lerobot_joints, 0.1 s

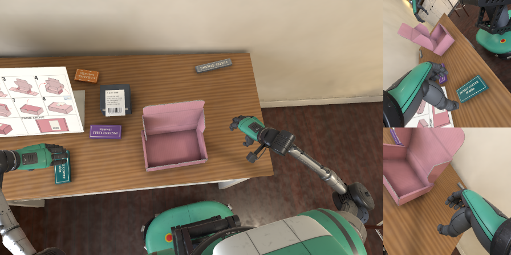R joints 21 54 -24 133 43 -77 28, 420 -169 166, 1 0 -100, 93 38 1, 57, tips 15 11 124, 21 83 126, 4 83 125, -13 83 122, -27 86 109. L joints 46 65 -29 56 105 -94 -113, 465 509 143, 21 -1 -98, 3 100 0, 79, tips 15 1 125, 21 -93 126, 4 -94 125, -13 -94 122, -27 -92 108. Torso joints 287. Base. Camera 203 191 1105, 28 -19 -94, -23 -97 13
{"right_j1.pos": 21.0, "right_j2.pos": 54.0, "right_j3.pos": -24.3, "right_j4.pos": 133.3, "right_j5.pos": 43.5, "right_j6.pos": -76.5, "right_j7.pos": 27.8, "right_grip.pos": 60, "right_thumb_x.pos": 14.7, "right_thumb_y.pos": 10.7, "right_thumb_z.pos": 124.1, "right_index_x.pos": 21.0, "right_index_y.pos": 83.1, "right_index_z.pos": 125.7, "right_middle_x.pos": 3.8, "right_middle_y.pos": 82.9, "right_middle_z.pos": 125.5, "right_ring_x.pos": -12.7, "right_ring_y.pos": 83.3, "right_ring_z.pos": 121.7, "right_little_x.pos": -27.4, "right_little_y.pos": 85.6, "right_little_z.pos": 108.8, "left_j1.pos": 45.6, "left_j2.pos": 65.2, "left_j3.pos": -29.5, "left_j4.pos": 56.4, "left_j5.pos": 105.5, "left_j6.pos": -94.4, "left_j7.pos": -113.4, "left_grip.pos": 82, "left_thumb_x.pos": 15.3, "left_thumb_y.pos": 0.5, "left_thumb_z.pos": 124.6, "left_index_x.pos": 21.3, "left_index_y.pos": -93.1, "left_index_z.pos": 125.6, "left_middle_x.pos": 4.4, "left_middle_y.pos": -94.1, "left_middle_z.pos": 125.4, "left_ring_x.pos": -12.6, "left_ring_y.pos": -94.4, "left_ring_z.pos": 121.8, "left_little_x.pos": -26.7, "left_little_y.pos": -91.6, "left_little_z.pos": 108.2, "t1.pos": 286.9, "forward.pos": 0.0, "left.pos": 0.0, "turn_left.pos": 0.0}

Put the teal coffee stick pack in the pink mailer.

{"right_j1.pos": 21.1, "right_j2.pos": 54.3, "right_j3.pos": -23.2, "right_j4.pos": 135.0, "right_j5.pos": 43.0, "right_j6.pos": -77.2, "right_j7.pos": 28.9, "right_grip.pos": 60, "right_thumb_x.pos": 14.8, "right_thumb_y.pos": 10.5, "right_thumb_z.pos": 124.1, "right_index_x.pos": 21.0, "right_index_y.pos": 83.3, "right_index_z.pos": 125.7, "right_middle_x.pos": 3.9, "right_middle_y.pos": 83.2, "right_middle_z.pos": 125.5, "right_ring_x.pos": -12.7, "right_ring_y.pos": 83.7, "right_ring_z.pos": 121.7, "right_little_x.pos": -27.4, "right_little_y.pos": 84.7, "right_little_z.pos": 108.9, "left_j1.pos": 41.3, "left_j2.pos": 63.3, "left_j3.pos": -19.2, "left_j4.pos": 58.6, "left_j5.pos": 100.4, "left_j6.pos": -97.2, "left_j7.pos": -111.9, "left_grip.pos": 82, "left_thumb_x.pos": 15.5, "left_thumb_y.pos": 0.5, "left_thumb_z.pos": 124.6, "left_index_x.pos": 21.3, "left_index_y.pos": -93.3, "left_index_z.pos": 125.5, "left_middle_x.pos": 4.5, "left_middle_y.pos": -93.5, "left_middle_z.pos": 125.4, "left_ring_x.pos": -12.6, "left_ring_y.pos": -94.6, "left_ring_z.pos": 121.7, "left_little_x.pos": -27.5, "left_little_y.pos": -94.8, "left_little_z.pos": 107.1, "t1.pos": 261.2, "forward.pos": 0.0, "left.pos": 0.0, "turn_left.pos": 0.0}
